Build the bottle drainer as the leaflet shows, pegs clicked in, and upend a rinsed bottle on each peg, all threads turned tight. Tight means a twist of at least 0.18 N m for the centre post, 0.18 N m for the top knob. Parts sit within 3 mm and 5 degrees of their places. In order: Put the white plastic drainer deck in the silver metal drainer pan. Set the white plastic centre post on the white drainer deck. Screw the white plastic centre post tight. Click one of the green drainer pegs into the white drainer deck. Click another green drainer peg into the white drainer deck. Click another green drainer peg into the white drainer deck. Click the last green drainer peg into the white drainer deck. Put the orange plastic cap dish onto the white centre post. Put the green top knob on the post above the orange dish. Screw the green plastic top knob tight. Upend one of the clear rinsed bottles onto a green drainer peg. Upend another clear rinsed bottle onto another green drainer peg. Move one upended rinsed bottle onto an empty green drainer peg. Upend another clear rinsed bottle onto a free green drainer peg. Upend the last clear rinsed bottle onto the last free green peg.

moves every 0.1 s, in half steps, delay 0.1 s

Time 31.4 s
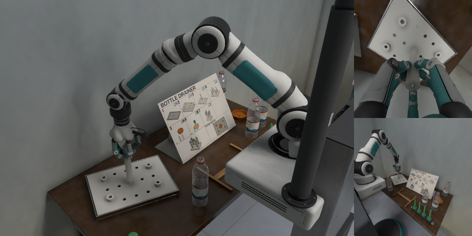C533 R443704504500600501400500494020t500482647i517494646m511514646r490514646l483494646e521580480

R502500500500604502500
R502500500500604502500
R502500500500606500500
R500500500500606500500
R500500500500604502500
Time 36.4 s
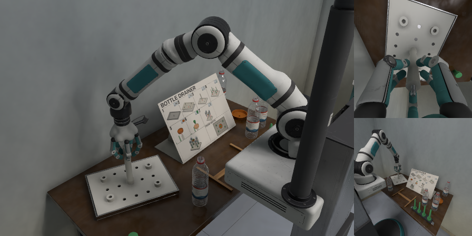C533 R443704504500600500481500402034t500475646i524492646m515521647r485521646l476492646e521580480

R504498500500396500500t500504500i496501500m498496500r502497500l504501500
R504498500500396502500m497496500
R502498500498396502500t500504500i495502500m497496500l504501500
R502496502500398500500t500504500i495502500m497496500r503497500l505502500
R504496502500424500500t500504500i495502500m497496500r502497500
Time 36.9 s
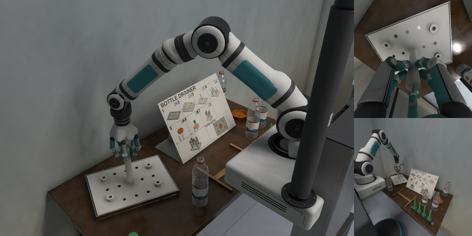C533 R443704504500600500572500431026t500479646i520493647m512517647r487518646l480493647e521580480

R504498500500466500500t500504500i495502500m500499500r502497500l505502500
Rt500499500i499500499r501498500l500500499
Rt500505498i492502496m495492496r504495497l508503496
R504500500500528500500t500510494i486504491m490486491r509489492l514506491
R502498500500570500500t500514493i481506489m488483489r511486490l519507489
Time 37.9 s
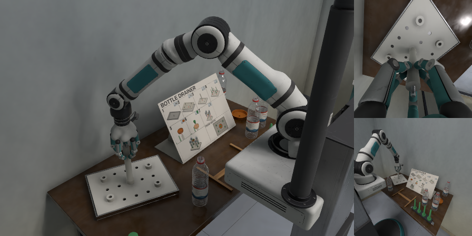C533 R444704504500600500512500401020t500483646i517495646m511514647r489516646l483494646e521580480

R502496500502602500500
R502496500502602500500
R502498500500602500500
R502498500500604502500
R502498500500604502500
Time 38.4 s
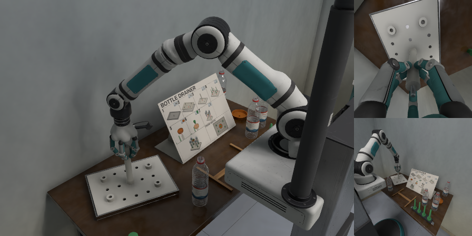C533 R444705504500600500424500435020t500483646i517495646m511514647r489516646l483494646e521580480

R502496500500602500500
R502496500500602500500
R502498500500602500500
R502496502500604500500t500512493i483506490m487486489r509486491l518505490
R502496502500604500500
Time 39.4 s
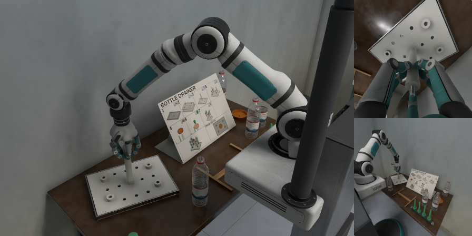C533 R443705504500600500470500595020t500482646i517495646m511514646r489515646l483494646e521580480

R504498500500602500500
R504496502500602500500
R504496502500602500500
R504498500500604500500
R504496500500604500500
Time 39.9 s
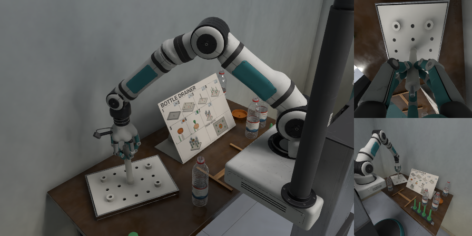C533 R443705504500600499562500578020t500482646i517495646m511514646r489515646l483494646e521580480

R504496500502602500500
R504498500502602500500
R504498500500602500500
R504496500500576500500
R504496500500534500500m487487490l518506489
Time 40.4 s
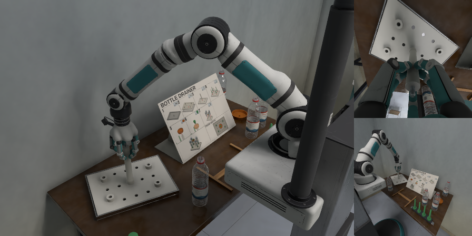C533 R443705504500600499600500494020t500482646i517495646m511514646r489515646l483494646e521580480

hold
hold
R504496500500498500500t500509495i488504493m491491493r507490494l513504493
R504496500500496500500t500503498i496501498m497497498r502497498l504501498
R504496500500494500500t500499500i501500500m501500500r500501500l499500500
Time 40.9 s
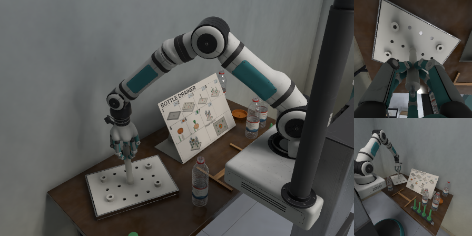C533 R443705504500600500599500487020t500482646i517495646m510515647r488515646l483493647e521580480

hold
R502498500500496500500m500501500r500501500
R502498500500488500500t500499500i500500499m500501500r500501500l499500500
R504498500500454500500t500497499i503499499m502503499r498503499l497499499
R504498500500418502500t500495499i506497499m504505499r497504499l495499499
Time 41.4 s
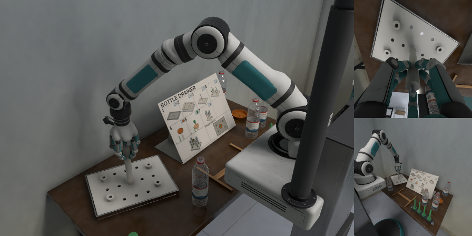C533 R443705504500600500600500498025t500480647i519494646m512517647r487517646l481492647e521580480

R502498500500400502500t500496500i506497500m503504500r498503500
R502498500500398500500i503498501
R504498500500398500500i501500501m501500500r500500501l499500501
R504498500500398500500r500500501
R502496502500398500500
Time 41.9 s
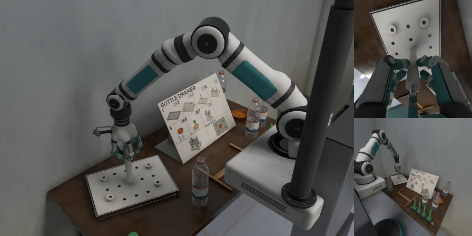C533 R444705504500600500560500580034t500475646i524492647m515520646r485520646l476492646e521580480

R502498500498398500500
R504498500498400500500
R504498502500400500500
R502498502500398500500
R502498500500398500500
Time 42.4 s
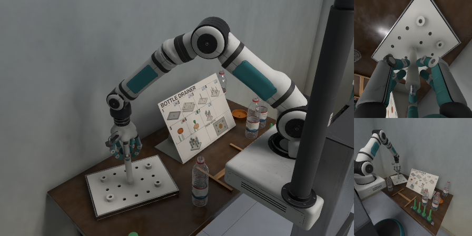C533 R444705504500600500468500595034t500475646i524492647m515520646r485520647l476492647e521580480

R504498500500398500500
R504496500500398500500
R502496500498398500500
R502498500498398500500
R504498500500398500500
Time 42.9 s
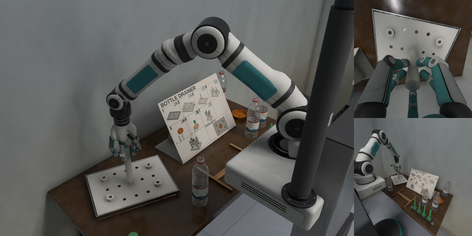C533 R443705504500600500404500527034t500475646i524492647m515520646r485520647l476492647e521580480

R504498500500398502500
R502498500500398502500
R504498500500400500500
R504498500500398500500
R502498500500398500500
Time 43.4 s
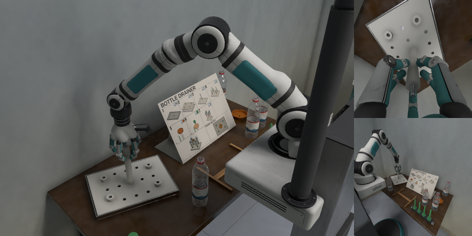C533 R444705504500600500424500435034t500475646i524492647m515520646r485520647l476492647e521580480

R502496500500398500500
R504496500500398500500
R504498502500398500500
R502498502500398500500t500501500i498500500m499500500r501498500l502501500
R502498500500400502500t500505500i495501500m497497500r503496500l505502500
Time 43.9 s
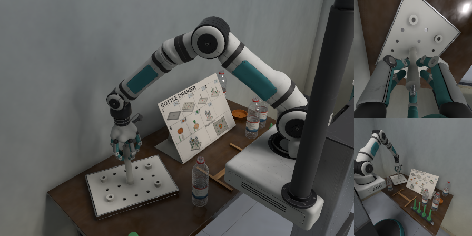C533 R444705504500600500511500401034t500475646i524492647m515520646r485520647l476492647e521580480

R504498500500400502500r503496500l505502500
R504498500500398500500t500505500i495502500m497497500r504496500l505502500
R502498500500404500500t500505500i495502500m497496500r504495500l506502500
R502498500500442500500t500505500i495502499l506502499
R504498500500480500500t500501500i497501499m500499500r502498499l503501499
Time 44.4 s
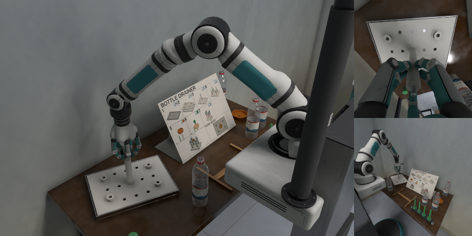C533 R443705504500600500585500447023t500481647i519494647m512517647r488516648l482494648e521580480

Rt500505497i491502495m496493496r507492495l508503495
R504498500500508500500t500510494i484504491m492487492r511487490l515506491
R504498502500544500500t500513492i481506488m490484489r513484488l518507488
R504498502500582500500m490486490
R504496502500600500500r511485489l517506489
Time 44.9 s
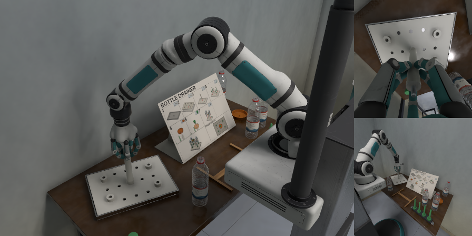C533 R443705504500600500574500432020t500482646i517494647m511515646r490515647l484495647e521580480

R504496500500604500500t500511494
R504496500500604500500
R504496500500602500500
R504496500500602500500
R504496500502602500500
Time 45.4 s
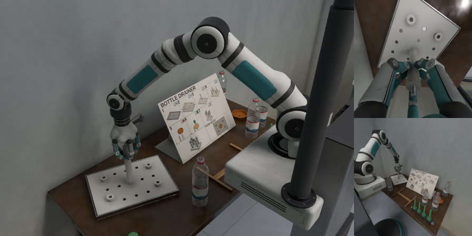C533 R443705504500600500484500401020t500482646i517494646m511515646r489515647l484495646e521580480

R504496500502602500500
R504496500500604500500
R504496500500604500500
R502496500500602500500i483508490l517505490
R502496500500602500500
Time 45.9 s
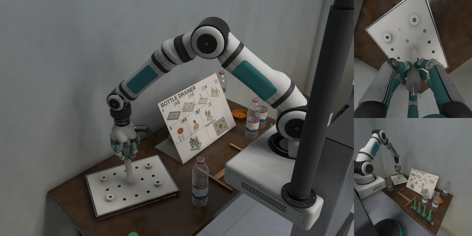C533 R444705504500600500409500458020t500482646i517494646m511515646r489515647l484495646e521580480

R502496500500604500500
R502496500500604500500
R502496500500602500500
R502496500502602500500
R502496500502604500500
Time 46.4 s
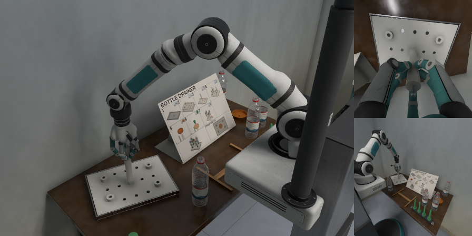C533 R444705504501600500415501552020t500482646i517494647m511515646r489514647l484494646e521580480

R502496500500604502500
R502496500500602502500
R502496500500602500500
R502496500500602500500
R502496502500602500500
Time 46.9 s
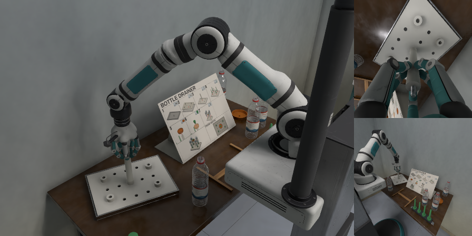C533 R444705504500600500496500600020t500482646i517494647m511515646r489514647l484494646e521580480

R502496502500604500500
R502496502500604500500
R502496502502602500500
R502496502502602500500
R502496502500604500500
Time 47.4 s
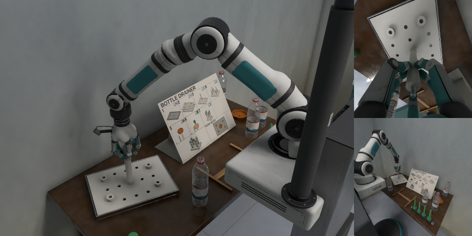C533 R443705504500600500581500559020t500482646i517494647m511515646r489514647l484494646e521580480

R504496502500604500500
R504496502500596500500
R504496502500558500500
R504496502500520500500
hold
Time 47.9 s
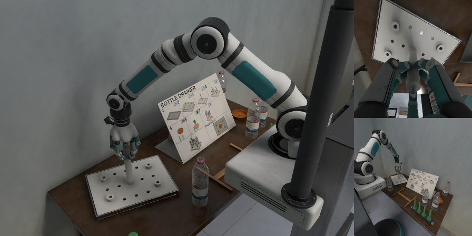C533 R443705504500600499599500487020t500482646i517494647m511515646r489514647l484494646e521580480

hold
R504496502500496500500t500509495i487506492m492490493r509489492l513503493
R504496502500494500500t500503499i495502498m497496498r503496498l505501498
R504496502500494500500t500499500i501500500m501500500r500501500l499500500
R504496500500494500500m501500500
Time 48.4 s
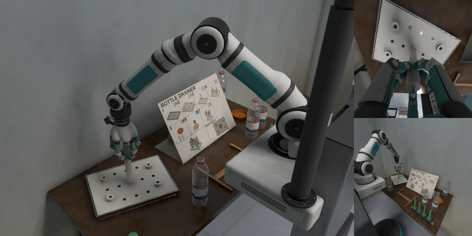C533 R443705504500600499599500488021t500482646i518494647m511516646r488515647l483494647e521580480

R504498500500494500500t500499500i501500500m501500500r500501500
R504498500500488500500m501500499l500500499
R504498500500454500500t500497499i503499499m502502499r499502499l498500499
R504498500500418500500t500495499i505498499m503504500r497505499l494499499
R504498500500402502500t500495500i504498500l494499500
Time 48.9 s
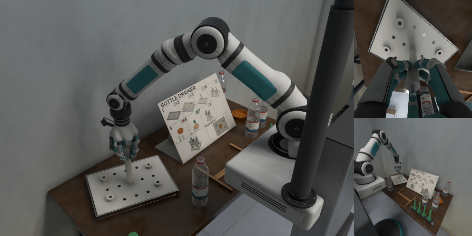C533 R444705504500600500599500515026t500479646i520494646m513517645r487517647l480493646e521580480

R502498500500398502500m501502501r498503500l496499500
R502496500500398500500r500501500
R504498500500398500500i501500500
R504498502500398500500
R502498502500398500500
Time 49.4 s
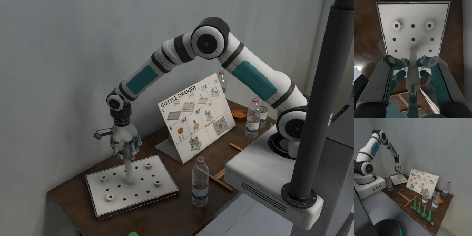C533 R444705504500600500544500590034t500475646i524492647m514520647r485521646l476492646e521580480

R502498500498398500500
R504498500498398500500
R504496500500398500500
R502496500500398500500
R502498500500400500500
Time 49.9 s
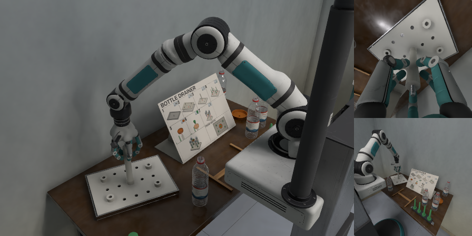C533 R444705504500600500450500586034t500475646i524492647m514520647r485521646l476492646e521580480

R504498500500400500500
R504498500500398500500
R502498500500398500500
R502498500498398500500
R504498500498398500500
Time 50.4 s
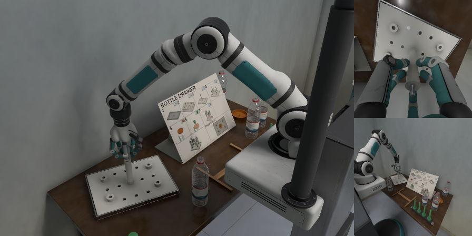C533 R443705504500600500400500507034t500475646i524492647m514520647r485521646l476492646e521580480

R504498502500398502500
R504498502500398502500
R504496500500398500500
R502496500500398500500
R502498500500398500500
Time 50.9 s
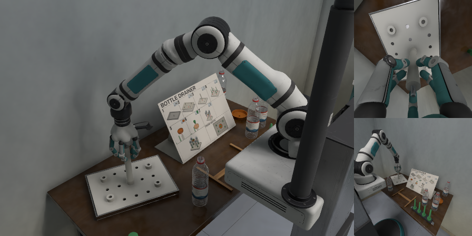C533 R444705504500600500438500421034t500475646i524492647m514520647r485521646l476492646e521580480

R504498500500398500500
R504498500500398500500
R502498500500400500500t500501500i499501500m499499500r501499500l501500500
R502498500500400502500t500505500i495502500m497496500r503496500l504501500
R504498500500398502500
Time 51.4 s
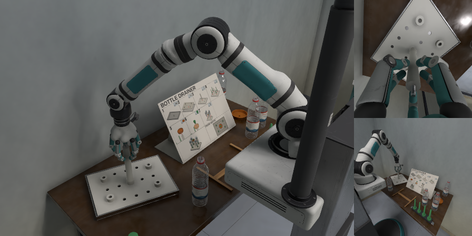C533 R443705504500600500530500405033t500475646i524492647m514520647r486520646l476492646e521580480

R504496500500398500500t500505500i495501500m497496500r503496500l504502500
R502496500500406500500t500505500i495501500m497496500r503496500l504502500
R502498500500442500500t500505500i495502500m497496500r503496500l504502500
R504498500500480500500t500499500i499500500m500499500r500499500l505501500
Rt500502499i497501499m499497499r502498499l501500500
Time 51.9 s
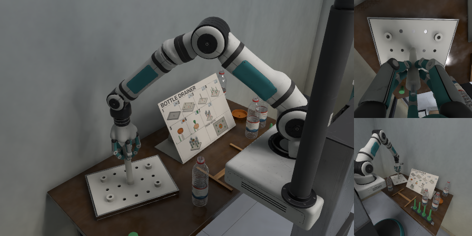C533 R443705504500600500587500450022t500481647i519494648m510517648r488516648l481494647e521580480

R504500500500508500500t500507496i490503495m495491495r506493495l507502496
R502500502500544500500t500513494i484505491m491486491r510488492l513505492
R502500502500582500500t500515492i480506488m489483488r512484489l517506489
R504498500500600502500l517505490
R504498500500602502500
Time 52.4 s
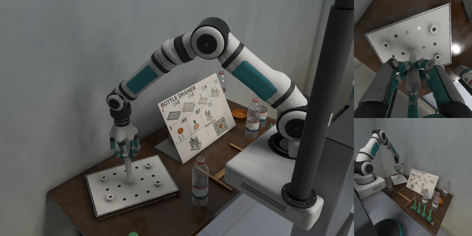C533 R443705504500600500559500419020t500482646i517494647m510515647r490515646l483495646e521580480

R504498500500602500500i481507489
R502498500500604500500m489484489l516504491
R502498500500604500500
R504498500500602500500
R504498500500602500500
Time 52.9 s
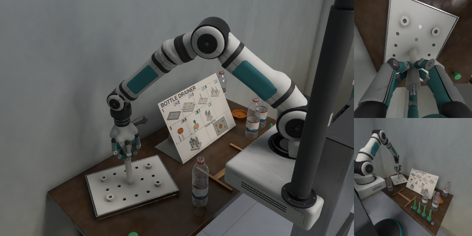C533 R443705504500600500465500406020t500482646i517494647m510515647r490515646l483495646e521580480

R502498500500602500500
R502498500500602500500
R504498500500604500500
R504498500500604500500
R502498500500602500500
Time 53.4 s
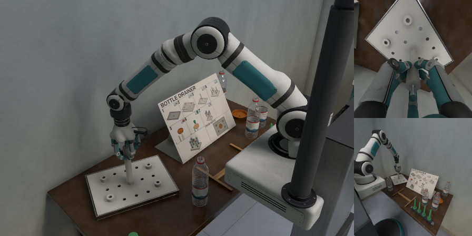C533 R444705504500600500403500477020t500482646i517494647m510515647r489514646l483495646e521580480

R502498500500602500500
R504498500500604500500
R502498500500604500500
R502498500502602500500
R504498500502602500500
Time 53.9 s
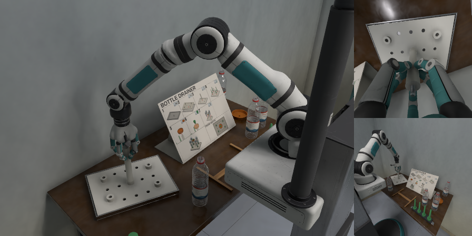C533 R444705504501600500427501568020t500482647i517494647m510515647r489514646l483495646e521580480

R502498500500602500500
R502498502500604500500
R504498500500604502500
R504498500500602502500
R502498500500602500500
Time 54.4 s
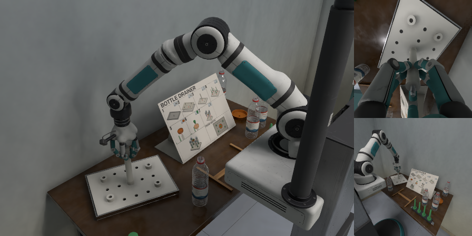C533 R444705504500600500516500599020t500482646i517494647m510515647r489514646l483495646e521580480

R502498500500602498500
R502498500500604500500
R504498500500604500500
R504498500500602500500
R502498500500602500500
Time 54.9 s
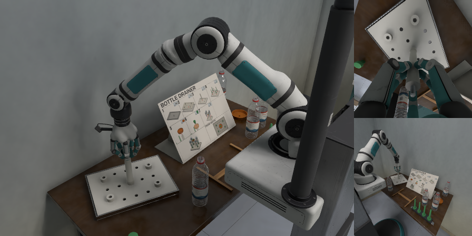C533 R444705504500600499591500541020t500482646i517494647m510515647r489514646l483495646e521580480

R502498500502596500500
R504498500500560500500
R504498500500520500500
hold
hold
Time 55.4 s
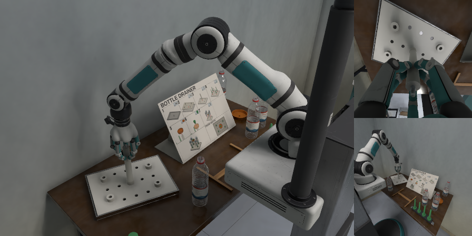C533 R443705504500600500599500487020t500482646i517494647m510515647r489514646l483495646e521580480

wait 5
R504498500500498500500t500507497i490504495m495492496r506492496l509502496
R504498500500496500500t500501500i499500500m500499500r500499500l501500500
R504498500500496500500t500499500i501500500m500501500r500501500l499500500
R504498500500496500500m500500499
R504498500500496500500t500499499i500500499m500500499r500501499l499500499
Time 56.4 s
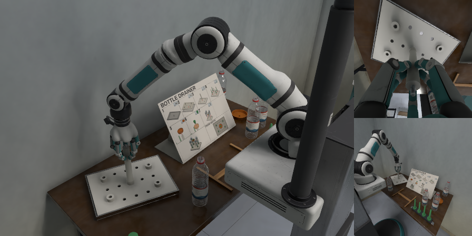C533 R444705504500600500599500489022t500481647i519494648m510516647r488515647l482494647e521580480

R504498500500488500500i501500499m501501499
R504498500498454500500t500496499i505498499m503504499r497504499l495499499
R504498500498418500500t500495499i506498499m504504500r497504500l494498500
R502498502500404502500t500495500i504498500l496499501
R502498500500400502500t500498500
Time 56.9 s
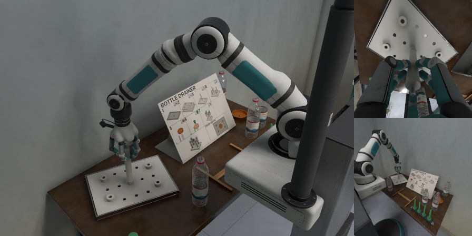C533 R444705504501600499597500524030t500477646i523493646m512519646r487518646l478493646e521580480

R502496500500398500500i500500501m501500500
R502496500500400500500i499501500
R504498500500400500500
R504498500500400500500
R502498502498400500500
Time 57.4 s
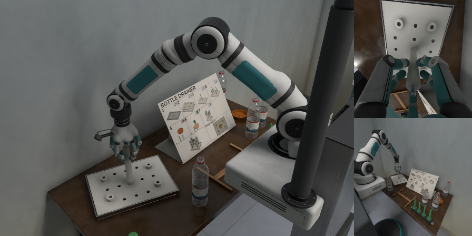C533 R444705504500600500536500593034t500474646i524492647m515520646r485520646l476492647e521580480

R502498502498398500500
R504498500500398500500
R504498500500400500500
R502498500500400500500
R502498500500400500500
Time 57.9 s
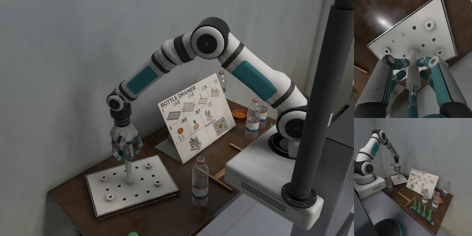C533 R444705504501600500444500583034t500474646i524493647m515520646r485520646l476492647e521580480

R504498500500400500500
R504498500498400500500
R502496502498400500500
R502496502500398502500
R504498500500398502500
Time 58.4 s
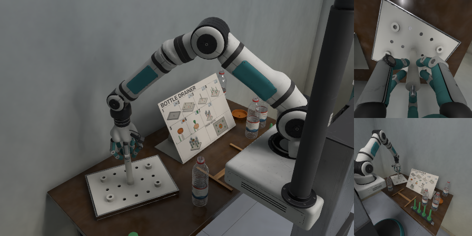C533 R444705504500600500400500501034t500474646i524493647m515520646r485520646l476493647e521580480

R504498498500400500500
R502498500500400500500
R502498500500400500500
R504498500500400500500
R504498500500398500500
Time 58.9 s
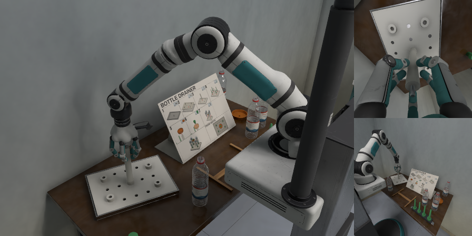C533 R444705504500600500442500418034t500474646i524493647m515520646r485520646l476493647e521580480

R504498502500398500500i499500500r501500500l501500500
R502498502500400500500t500504500i495501500m498497500r503497500l505501500
R502496500500400502500m497496500
R504496500500400502500t500504500i495502500r503496500l505502500
R504498500500400500500t500504501i495502500m497496500r503496500l505502500
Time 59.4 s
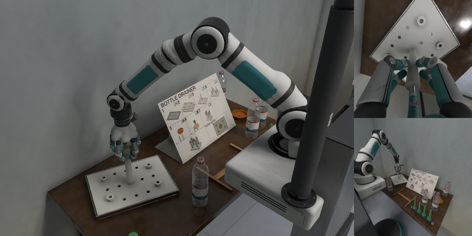C533 R444705504500600500535500406029t500477646i521493647m513518647r487518647l479493647e521580480

R504498500500426500500t500504501i495502500m497496500r503496500l503501500
R504498500500468500500t500505500i499500500m497496500r500499500l500500499
Rt500502499i496500498m499498499r502498499l504502498
Rt500507496i489503494m495493495r507492495l512505494
R502498500500526500500t500511493i483505490m492487491r511486490l518507490
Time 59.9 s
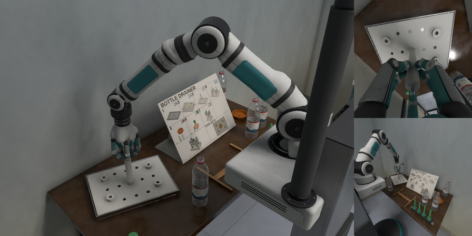C533 R444705504500600500577500436022t500480648i518495648m511515647r488516647l481493647e521580480

R502498500500568500500t500514492i480506488m490485489r512484488l520508488
R504498500500594500500t500513493r511484489l519507489
R504496500500600500500i481506489m489486490
R504496500500600500500
R504496500500600500500r510484489
